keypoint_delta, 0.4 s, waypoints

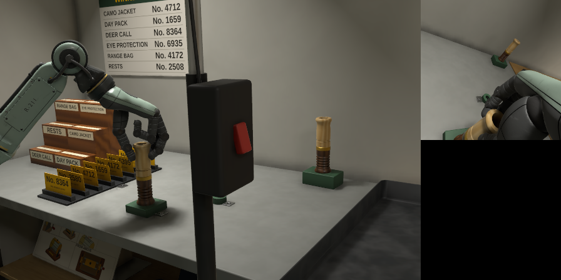R -169 252 980, 4 100 1, 96 -4 28, 24, tips 19 33 148, 32 76 150, 7 77 149, -13 52 67. Base. Camera 1195, -1 23 97, 100 4 0

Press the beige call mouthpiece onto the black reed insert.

R500490499513499505485501497t505540484i496481493m501480492r500500500 B500500500
